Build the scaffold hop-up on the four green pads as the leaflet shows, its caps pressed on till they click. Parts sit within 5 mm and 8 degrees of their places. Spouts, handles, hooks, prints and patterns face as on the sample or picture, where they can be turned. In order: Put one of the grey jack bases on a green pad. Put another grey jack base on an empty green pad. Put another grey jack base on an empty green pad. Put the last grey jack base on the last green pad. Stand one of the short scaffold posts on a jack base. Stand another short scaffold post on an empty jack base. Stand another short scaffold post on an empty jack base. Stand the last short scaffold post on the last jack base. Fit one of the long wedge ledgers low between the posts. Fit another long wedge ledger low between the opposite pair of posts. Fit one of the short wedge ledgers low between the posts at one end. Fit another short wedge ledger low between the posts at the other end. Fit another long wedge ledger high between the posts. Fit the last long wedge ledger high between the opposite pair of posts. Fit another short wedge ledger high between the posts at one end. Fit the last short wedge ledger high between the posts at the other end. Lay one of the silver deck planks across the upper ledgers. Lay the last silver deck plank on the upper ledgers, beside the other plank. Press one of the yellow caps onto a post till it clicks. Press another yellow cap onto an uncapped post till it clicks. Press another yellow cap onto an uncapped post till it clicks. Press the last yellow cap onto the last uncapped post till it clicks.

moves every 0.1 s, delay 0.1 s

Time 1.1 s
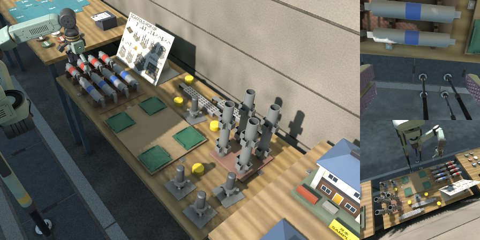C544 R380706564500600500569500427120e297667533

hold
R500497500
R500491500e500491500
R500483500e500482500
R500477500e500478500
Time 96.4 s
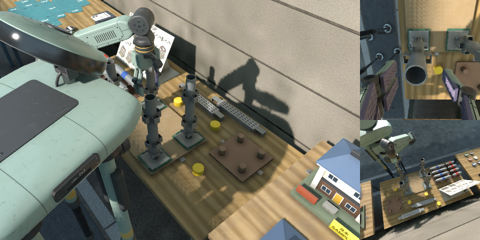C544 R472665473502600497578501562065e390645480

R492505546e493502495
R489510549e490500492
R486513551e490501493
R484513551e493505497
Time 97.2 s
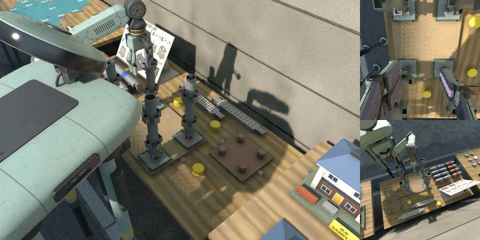C544 R460673515501600496578502562059e386646477

R476516548e500505503
R474516547e500499500
R472516543e500503502
R469518542e500510505
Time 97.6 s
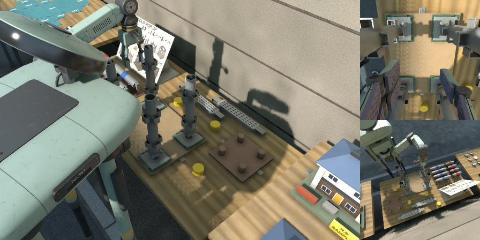C544 R450679535502600496578501562059e386649479

R466521539e498514505
R463522535e496514503
R460523530
R459525526
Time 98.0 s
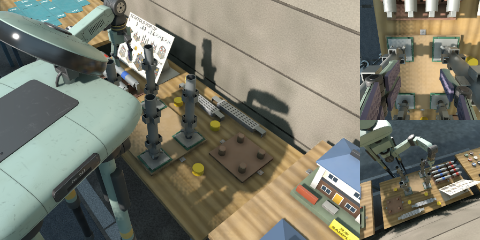C544 R434688550502600496578501562059e386654481

R458527525502499501500e492508496
R459529524e494503496
R459531521e494508497
R461534518
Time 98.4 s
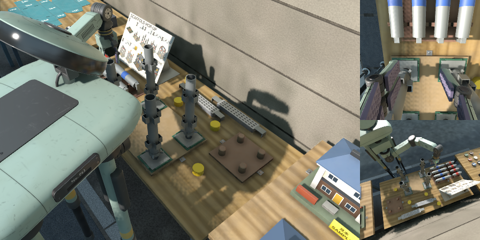C544 R417699561501600497578501563059e384657481

R462537516502500501500
R463538515
R464538514
R464539513
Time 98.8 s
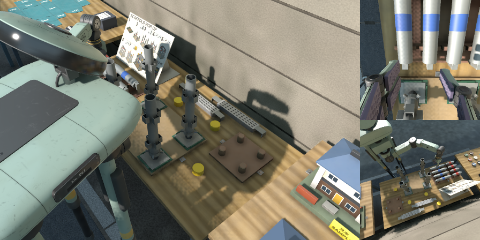C544 R400715567501600498578500563059e381665481

R465538513502500501500
R467535512
R473528509
R482520506
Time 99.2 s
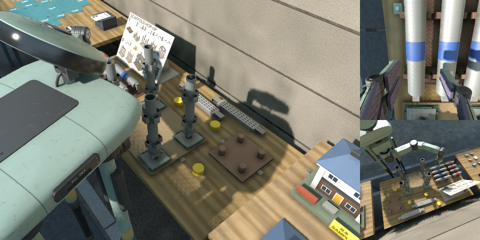C544 R386731572501600499578500563059e381674482

R491510504
hold
R500500500
hold
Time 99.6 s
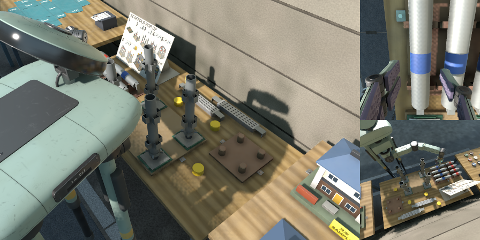C544 R382734574500600500578500563059e382677484

R500502500
R501510500
R501520500
R500528500
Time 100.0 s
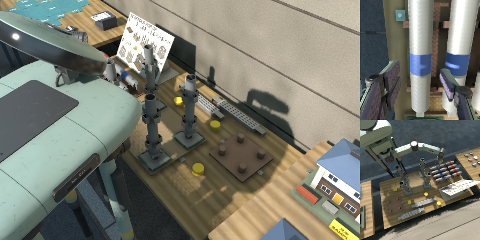C544 R382737574500600500578500563059e381677483

R500532500
R500529500
R500521500500499500460
R500512500500499500460
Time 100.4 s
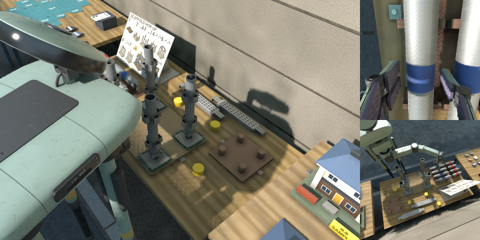C544 R382750574500600500578500563059e381683483

R500506500501500500460
R500502500501500500460
R500500500500500500460
R499500499499500500490
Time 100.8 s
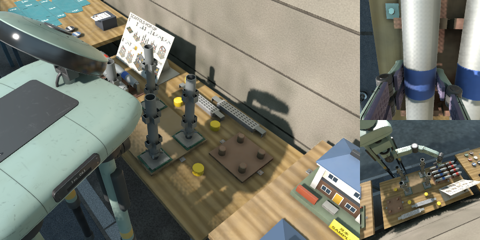C544 R382752574500600501578499563042e381685483

R499500499500500500490
R499500499500500500490
hold
hold
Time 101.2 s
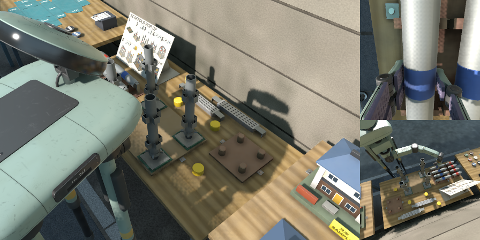C544 R382752574500600501578499563041e381685483

R499499499
R499497499
R499495499
R499494499
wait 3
R499493499
hold
R499492499
hold
hold
R499491499
hold
R499490499
hold
hold
R499489499
hold
R499488499
hold
hold
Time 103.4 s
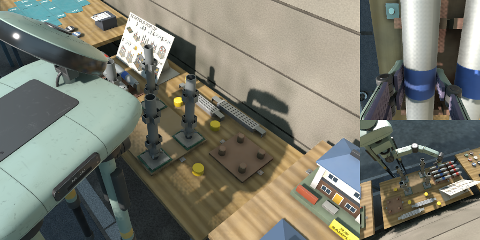C544 R382752574501600500578499563041e381685483

R499487499
hold
R499486499
hold
hold
R499485499
hold
R499484499
hold
hold
R499483499
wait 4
R499482499
hold
R499481499
hold
hold
R499480499
R499479499
hold
hold
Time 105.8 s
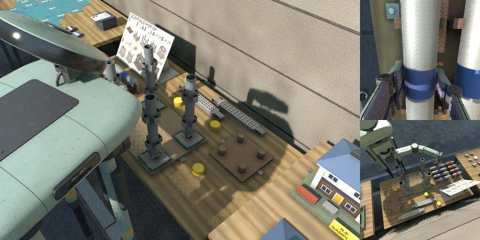C544 R382751574500600500578500563041e380684483

hold
R500496501
hold
hold
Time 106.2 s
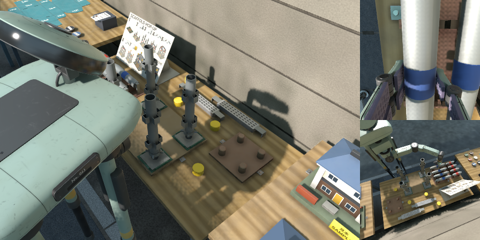C544 R382747574500600500578500563041e380682483

hold
hold
R501487500
R502477499
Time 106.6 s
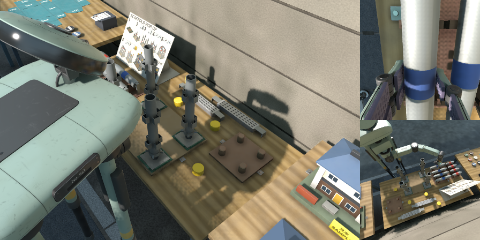C544 R382746574500600500578500563041e381682483

R508471499
R516472498
R529471497
R539468496
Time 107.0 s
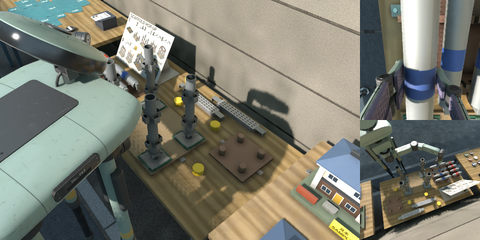C544 R387735573500600500578500563041e380677483

R544469493
R545473489
R545476485
R544478481
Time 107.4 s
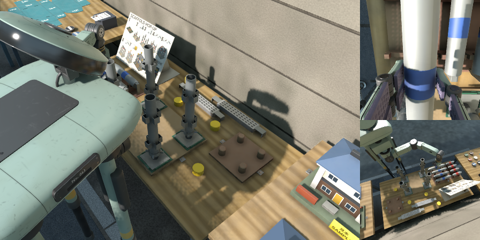C544 R406724570500600501578500563041e381670483

R545481477
R544483475
R544484472
R542486470
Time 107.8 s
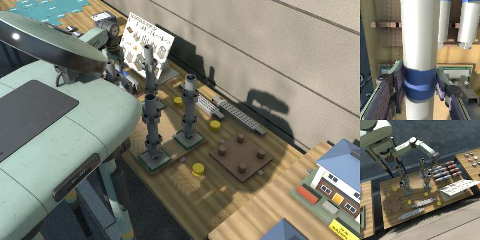C544 R425716560500600501578500563041e381665481

R539488467500500500500
R539490464
R537491462
R535492460
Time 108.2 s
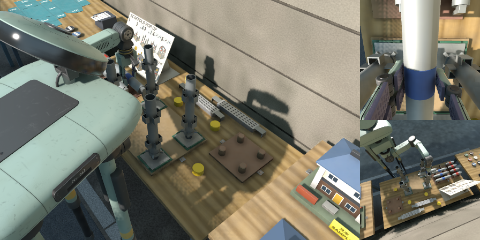C544 R443712545499600501577500563041e381661479

R531494458
R529495456
R522498453
R514500450
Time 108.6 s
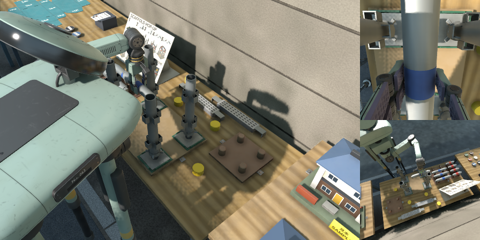C544 R456711527499600501577500563041e380658478

R504503450
R498505454
R495505463
R495503474
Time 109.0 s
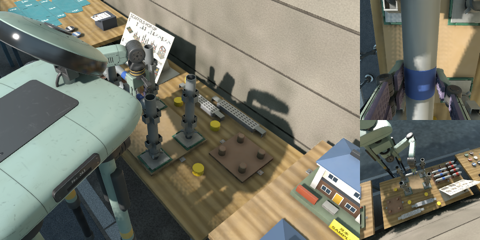C544 R457713506499600502578499563041e375657471

R497501487
hold
hold
hold
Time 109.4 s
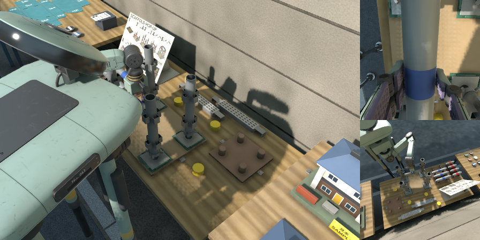C544 R456714501500600501578500563041e372658468

R495498496
R489500492
R487501490500500501500
R488502491
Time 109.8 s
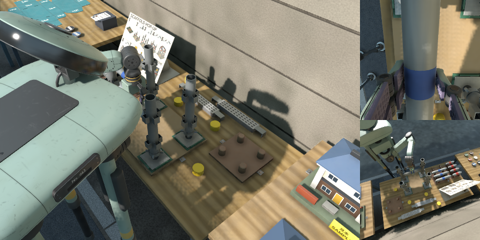C544 R453715499500600501578500563041e370658465

R491505493
R495508495
R498511497
R499512499
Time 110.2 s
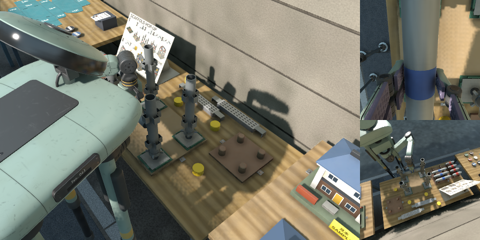C544 R450718496499600501578500563041e367660462

R500512500
R500512500
R500512500
R500511500
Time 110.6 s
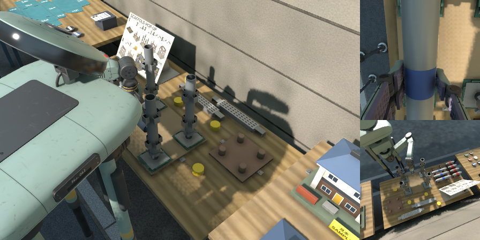C544 R450725496499600501578501563041e367663462

R500511500
R500510500
R500506499
hold
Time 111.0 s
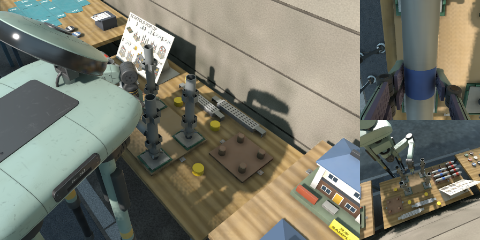C544 R450730497499600501578501563041e367666463

hold
R500501500500500500515
R500500500
hold
hold
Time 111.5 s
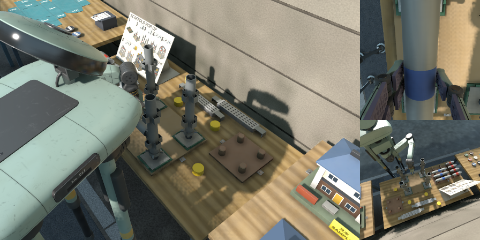C544 R450730496499600500578501563048e367666463

hold
hold
hold
R500489500
R500477501
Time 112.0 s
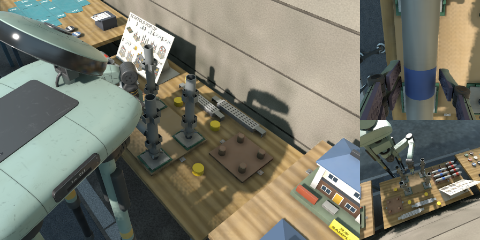C544 R450730496499600501578501563056e367666463

R500466504501500499500
R502460509
R503458519501500498500
R505459529502500497503
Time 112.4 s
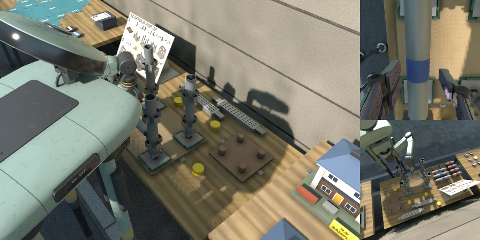C544 R450717498500600502578499563057e367660462

R506462537503500496500
R506466540503500496500
R505467543503500496500
R503470544503500497500
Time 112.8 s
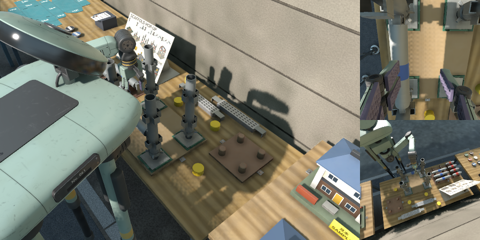C544 R452700513505600505577493563060e372656466

R499474546504500497500
R494478548504500496500
R485486546503500496500
R476495544503500497500
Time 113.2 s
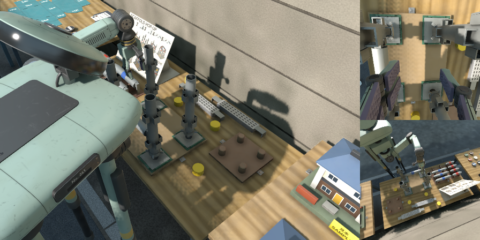C544 R452688533511599509577486563060e378654473

R469503541504500497500
R465509539504500496500
R462516535504500496500
R461521531504500497500
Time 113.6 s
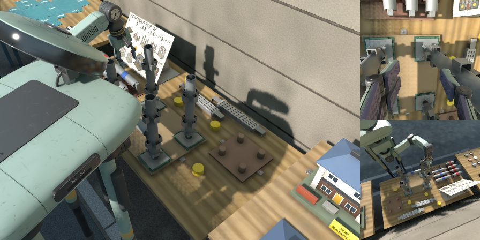C544 R440688551517598513576479562060e378659475

R461526527504500497500
R463529524504499497500
R463534523504499496500
R465536520503500496500
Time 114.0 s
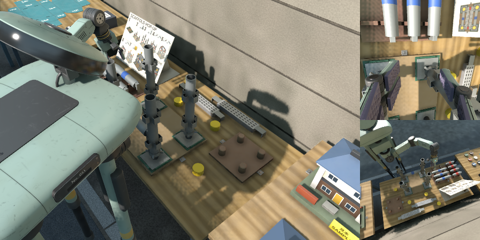C544 R423698563522596518574472561060e374668474

R465538519503500497500
R467537518504500497500
R467539518503500497500
R468539517503500497500
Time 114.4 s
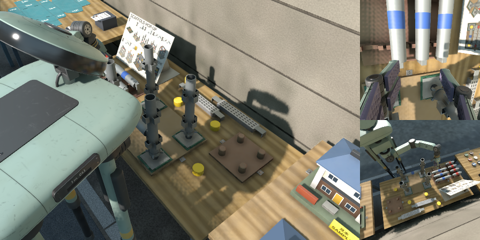C544 R408714571527594522573465559060e371679473

R470539517
R471536516
R477528513501499500500
R485519509
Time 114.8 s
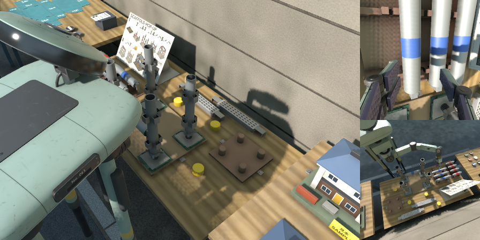C544 R395730578530592524572461558060e373688474

R492510504
hold
R500500500
hold
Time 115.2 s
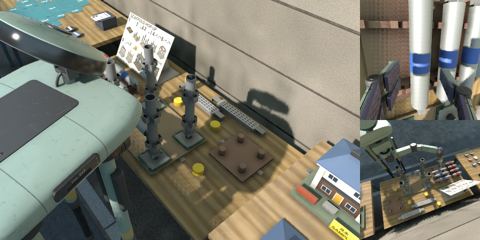C544 R391736581530592525571461558060e374690476

R500501501
R503509503
R506519504
R509526506
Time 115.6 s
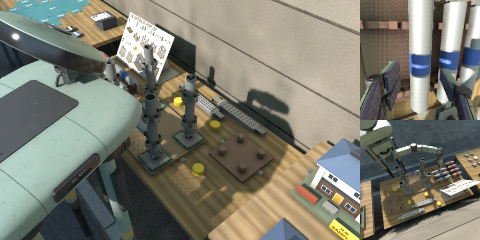C544 R391738581530592525571461558059e374691476

R510528508
R509525507
R506519505500500500460
R504511503500500500460
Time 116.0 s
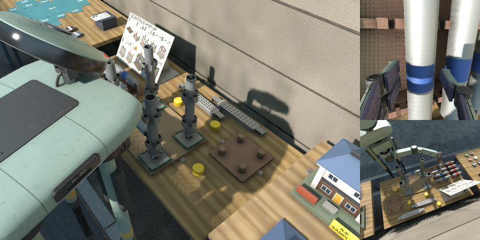C544 R395750584530592525571461558060e377696479

R502506501500500500460
R500502500500500500460
R499500500500500500460
R499500500500500501460
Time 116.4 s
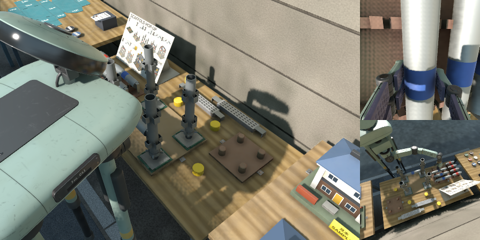C544 R396752585531592525571461558042e378697479

R499500500500500501490
R499500500500500500490
R499500500500500500490
hold
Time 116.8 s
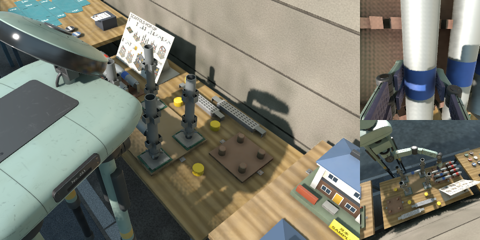C544 R396752585530592525572461558041e378697479

hold
R499498500
R499496500
R499495500
R499494500
hold
hold
R499493500
hold
R499492500
hold
hold
R499491500
hold
hold
R499490500
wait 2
R499489500
hold
R499488500
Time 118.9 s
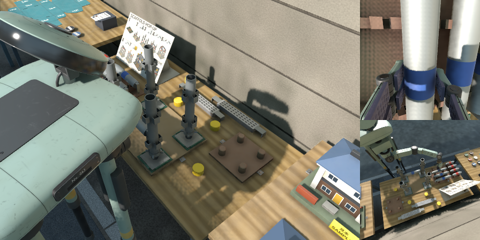C544 R396752585530592524572461558041e378697479

hold
hold
R499487500
hold
R499486500
hold
hold
R499485500
hold
R499484500
hold
hold
hold
R499483500
hold
hold
R499482500
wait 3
R499481500
hold
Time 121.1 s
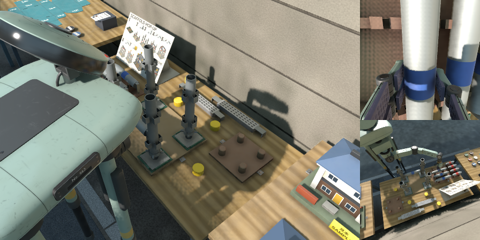C544 R396751585530592524572462558041e378697479

hold
R499495497
R500501499
hold
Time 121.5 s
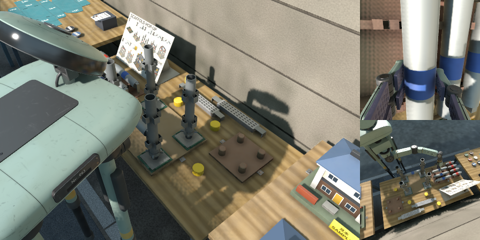C544 R396747585530592525572461558041e378695479

hold
hold
hold
R500488499
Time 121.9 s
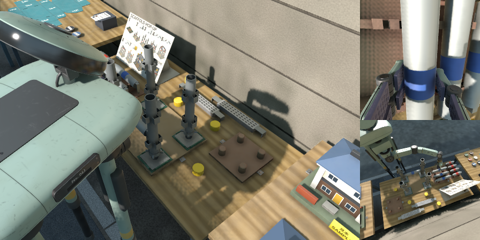C544 R396747585530592525572461558041e378695479

R501476498
R507466496
R514462492
R521458489
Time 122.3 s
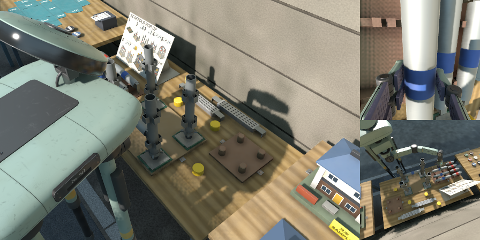C544 R397739584530592525571461558041e377691479

R524455487
R526455486
R527454485
R528457485
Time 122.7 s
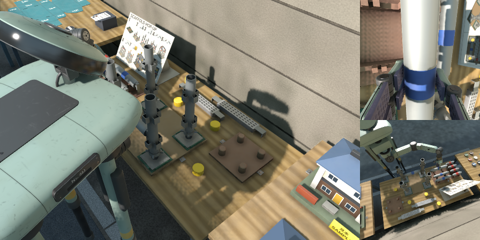C544 R407721579530592525571461558041e374683476

R529458483
R530460480
R532462476
R532467474
